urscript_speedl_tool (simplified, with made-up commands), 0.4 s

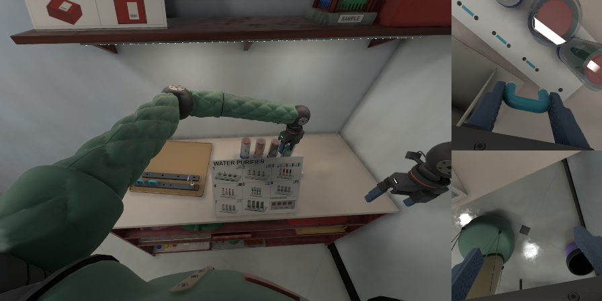R 533 500 235, 0 100 0, 99 0 -12, 110. L 310 612 569, -1 100 -2, 91 1 41, 51. Base. Head 7 47. Camera 816, 0 74 68, 100 1 0

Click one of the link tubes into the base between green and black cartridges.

right: speedl(in_tool([0.000, -0.002, -0.001, 0.00, 0.00, 0.00]), a=5)
right: rq_move(0)
left: speedl(in_tool([-0.038, 0.051, 0.150, -0.01, -0.01, 0.10]), a=5)
left: rq_move(165)
set_base([0.000, 0.000, 0.000])
set_head([0.00, 0.00])
